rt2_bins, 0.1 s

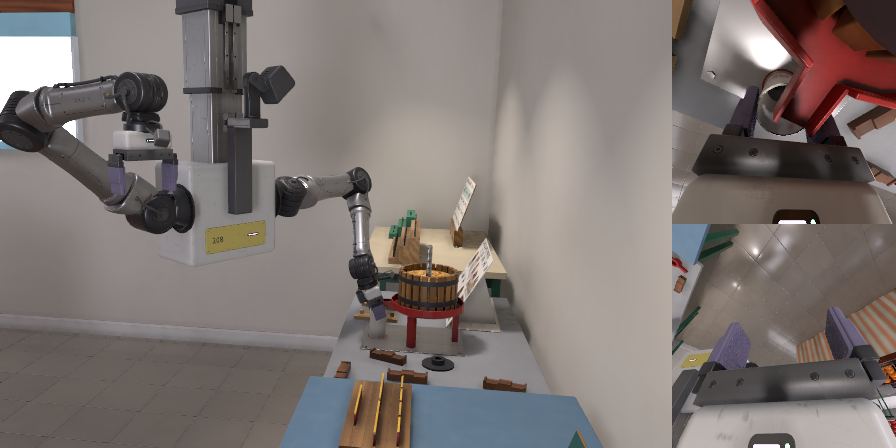R 381 -441 615, 0 0 -100, 0 -100 0, 94. L 179 533 90, 20 28 -94, 82 -58 0, 57. Base. Camera 1415 -1019 749, -67 72 -18, 73 68 2

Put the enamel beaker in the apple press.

0 128 128 128 128 128 128 0 128 128 128 128 127 128 59 128 128 128
